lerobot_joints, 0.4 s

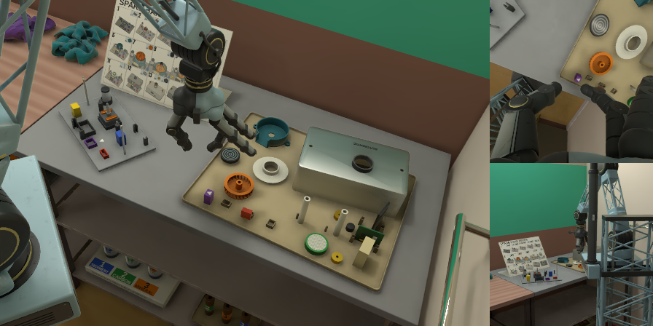R joints -17 18 7 126 -6 35 56, 530 193 1027, 3 -1 -100, 89 -46 3, 34, tips 0 -30 176, 30 123 159, 0 28 178, -30 125 157. Torso joints 551. Base. Camera 196 -561 1823, 37 59 -72, 89 -44 9
{"j1.pos": -17.0, "j2.pos": 18.3, "j3.pos": 6.8, "j4.pos": 125.9, "j5.pos": -6.0, "j6.pos": 34.8, "j7.pos": 55.6, "grip.pos": 23, "thumb_x.pos": 0.0, "thumb_y.pos": -30.1, "thumb_z.pos": 175.9, "index_x.pos": 30.3, "index_y.pos": 122.9, "index_z.pos": 158.7, "middle_x.pos": 0.0, "middle_y.pos": 27.6, "middle_z.pos": 178.1, "ring_x.pos": -30.3, "ring_y.pos": 124.9, "ring_z.pos": 156.9, "t1.pos": 551.3, "forward.pos": 0.0, "left.pos": 0.0, "turn_left.pos": 0.0}

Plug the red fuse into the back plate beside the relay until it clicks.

{"j1.pos": -10.7, "j2.pos": 20.3, "j3.pos": 1.6, "j4.pos": 122.8, "j5.pos": -3.7, "j6.pos": 35.7, "j7.pos": 56.2, "grip.pos": 23, "thumb_x.pos": 0.0, "thumb_y.pos": -29.9, "thumb_z.pos": 176.2, "index_x.pos": 30.3, "index_y.pos": 125.0, "index_z.pos": 156.6, "middle_x.pos": 0.0, "middle_y.pos": 27.2, "middle_z.pos": 177.9, "ring_x.pos": -30.3, "ring_y.pos": 124.8, "ring_z.pos": 157.0, "t1.pos": 551.2, "forward.pos": -0.1, "left.pos": 0.0, "turn_left.pos": 0.0}
